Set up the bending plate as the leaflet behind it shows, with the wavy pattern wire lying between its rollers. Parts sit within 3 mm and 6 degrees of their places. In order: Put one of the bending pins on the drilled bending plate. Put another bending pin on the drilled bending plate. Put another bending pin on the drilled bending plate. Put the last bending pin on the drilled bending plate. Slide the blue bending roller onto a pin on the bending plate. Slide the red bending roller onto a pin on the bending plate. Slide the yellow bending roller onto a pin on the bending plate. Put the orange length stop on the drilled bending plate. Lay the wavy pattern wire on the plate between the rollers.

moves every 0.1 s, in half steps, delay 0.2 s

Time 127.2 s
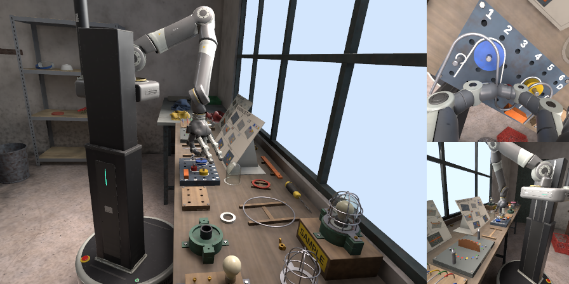C519 R487612526502600497565496425000t500489658i530626655m500507660r470626655e486459582

R503516488
R502504498
hold
hold
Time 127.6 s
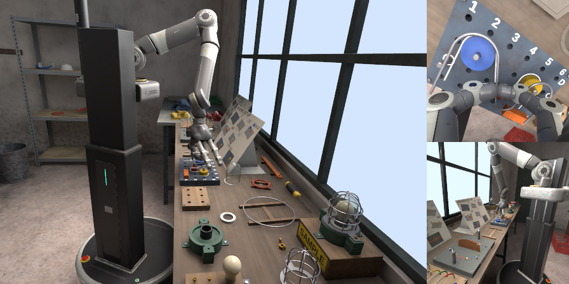C519 R488615523502600497561497421000t500489658i530626655m500507660r470626655e489463578

R498508498500500498500
R496516498500500494500
R496520498
R500522498
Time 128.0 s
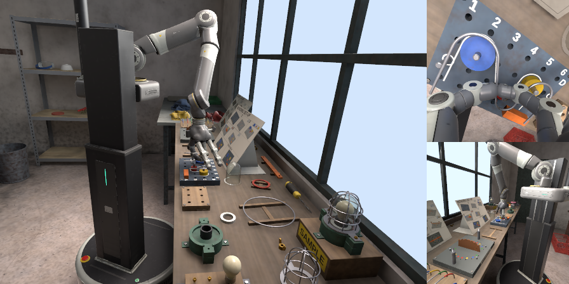C519 R488617523503600497561496421000t500489658i530626655m500507660r470626655e489463577

R500516500
hold
hold
hold
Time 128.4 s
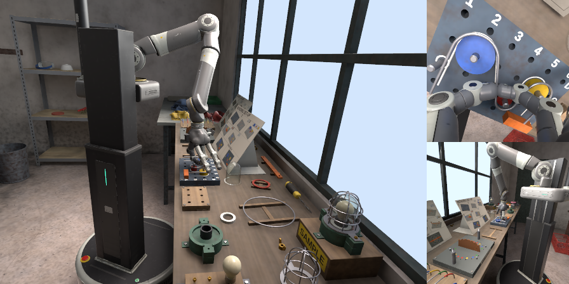C519 R487621522505600497561495421000t500489658i530626655m500507660r470626655e491467576

hold
R502502500
R502506502
R500508502
R500510500e504512506
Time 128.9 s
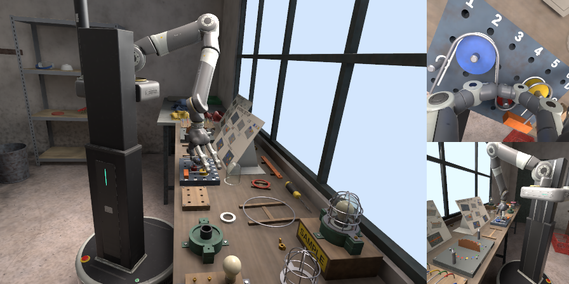C519 R487621523505600497561495421000t500489658i530626655m500507660r470626655e491468576

R500510498e506514505
R500508500
R500508500
R500510500
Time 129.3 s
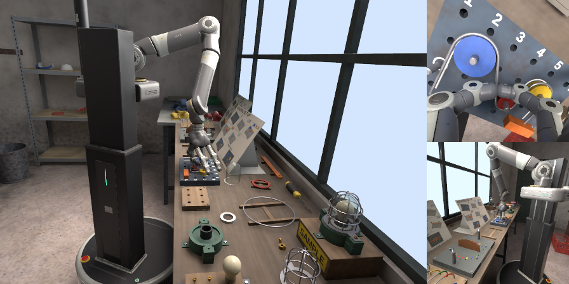C519 R487623523505600497561495421000t500489658i530626655m500507660r470626655e492470577

R500508500
hold
hold
hold
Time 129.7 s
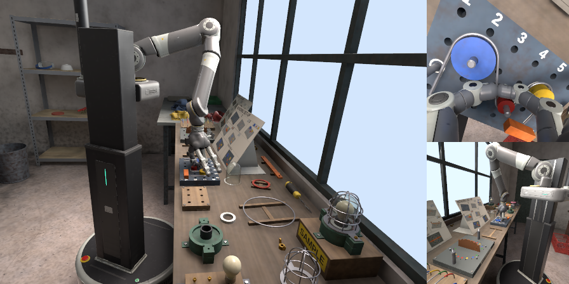C519 R488625523505600497561495421000t500489658i530626655m500507660r470626655e493472577

Rt500509495m500486491
Rt500499500m500501500
Rt500497500m500503500
Rt500495500m500505500
Rt500494500m500506500
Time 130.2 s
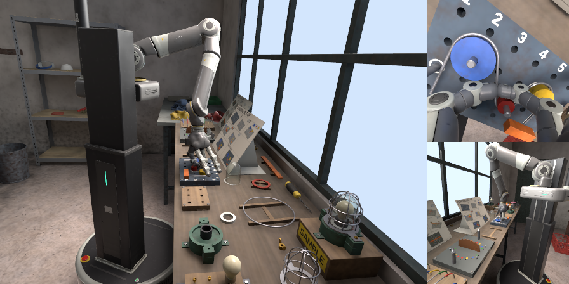C519 R488625523505600497561495421000t500488658i530626655m500507660r470626655e493472577

Rt500492500i500500501m500510500r500499501
Rt500495500i500499501m500507500
hold
Rr500499501
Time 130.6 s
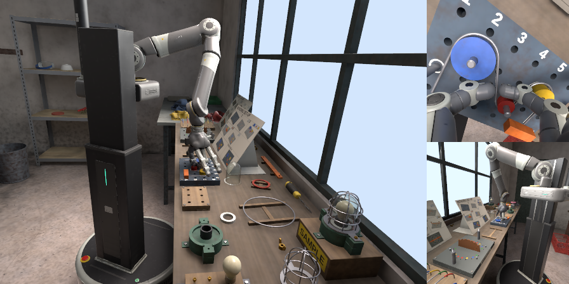C519 R488625523505600497561495421007t500482658i530626655m500513660r470626655e493472577

Rt500501500
R500492500m500499500
R500478500i500500501
R498464500
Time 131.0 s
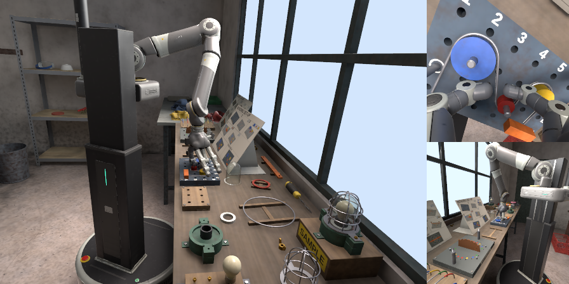C519 R488625523505600497561495421014t500480658i530625656m500518660r470625657e493472577

R496456498
R488442499i500499501e470446506
R478426498e461434509
R472414496e450422506
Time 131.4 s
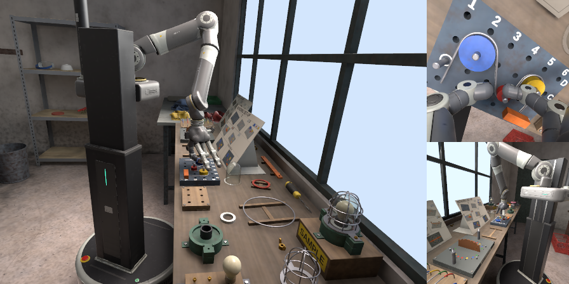C519 R487616523505600497561494421013t500481658i530625657m500517660r470625657e490465577

R470408496e440414507
R472422496
R480444498
R488468499
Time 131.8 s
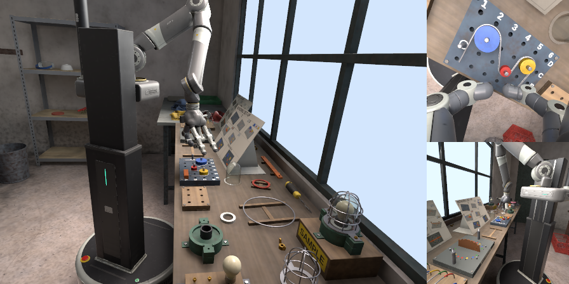C519 R481597522506600497561494421013t500481658i530625657m500517660r470625657e479448579

hold
R500498500
hold
hold
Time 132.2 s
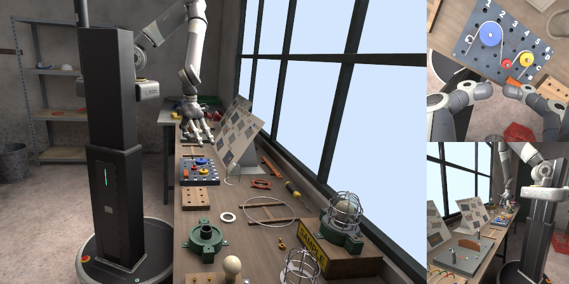C519 R479591522505600497561494421013t500481658i530625657m500517660r470625657e472440579

hold
hold
hold
hold
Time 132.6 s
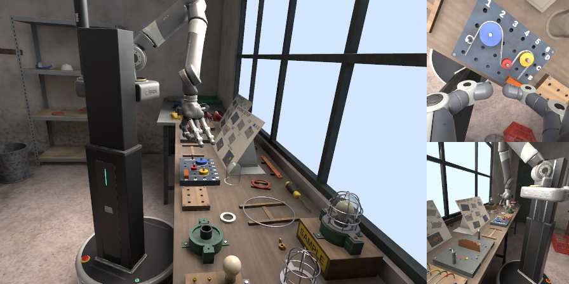C519 R479591522505600497561495421013t500481658i530625657m500517660r470625657e472440579

hold
hold
hold
hold
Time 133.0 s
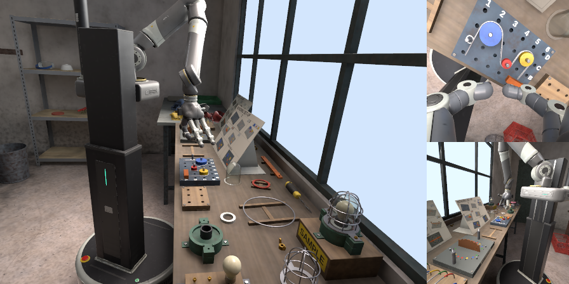C519 R479591522505600497561495421013t500481658i530625657m500517660r470625657e472440579

done
